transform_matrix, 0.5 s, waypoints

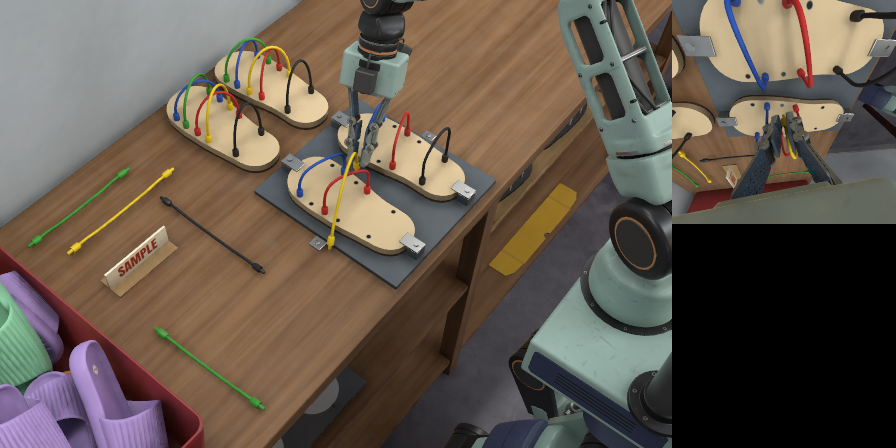R 531 -15 97, -12 36 -92, -96 -28 2, 10. Base. Camera -46 761 1191, 38 -46 -80, -77 -63 0
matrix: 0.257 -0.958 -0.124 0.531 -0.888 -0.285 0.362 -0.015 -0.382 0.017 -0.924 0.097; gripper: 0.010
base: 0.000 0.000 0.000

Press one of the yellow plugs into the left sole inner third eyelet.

matrix: 0.251 -0.957 -0.142 0.531 -0.854 -0.288 0.432 -0.015 -0.455 0.013 -0.890 0.073; gripper: 0.001
